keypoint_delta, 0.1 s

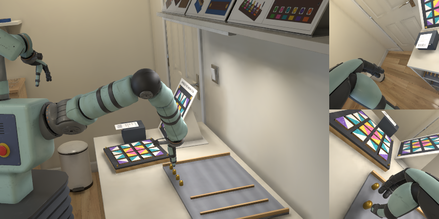R -17 655 1427, 0 100 0, -7 0 100, 22, tips 12 22 104, 18 57 105, 3 57 105. L -547 338 1645, 0 100 0, -24 -1 -97, 81, tips 13 10 103, 18 -89 104, 3 -90 105. Base. Camera 717, -2 29 96, 100 8 0

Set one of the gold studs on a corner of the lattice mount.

R500502500501501496500501505t500499500i500500500m500500500 L500500500 B500500500
